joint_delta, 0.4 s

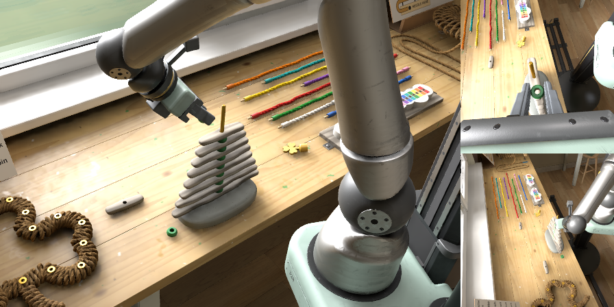R joints 31 15 -3 117 -32 80 -37, 251 -281 1038, -65 -20 -73, -29 96 0, 22. Torso joints 503. Base. Camera 449 481 1617, -24 -72 -65, -96 26 7

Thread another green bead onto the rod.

R505446499528455488435478 B500500500
